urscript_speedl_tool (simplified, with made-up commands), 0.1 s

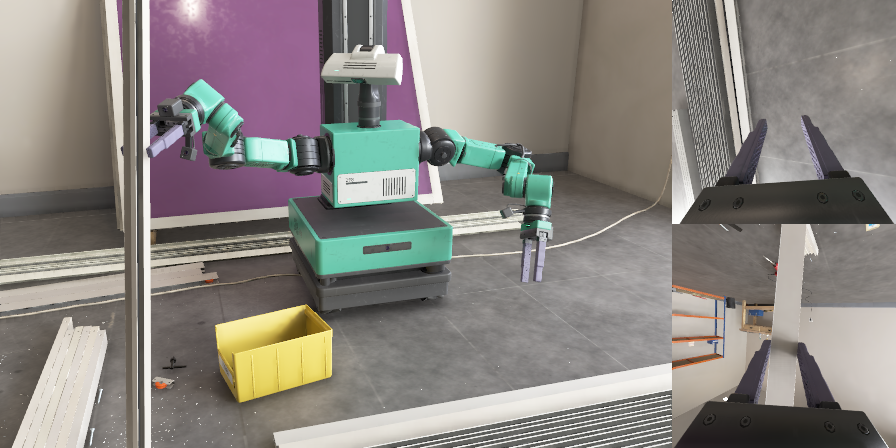R -332 200 1016, -28 24 -93, 96 0 -29, 38. L 476 614 1405, -15 88 -45, -22 41 88, 50. Camera 791, -1 31 95, 100 2 0

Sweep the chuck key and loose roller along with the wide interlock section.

right: speedl(in_tool([0.005, -0.039, -0.032, -0.37, 0.03, -0.11]), a=5)
right: rq_move(161)
left: speedl(in_tool([0.000, 0.000, 0.000, 0.00, 0.00, 0.00]), a=5)
left: rq_move(96)
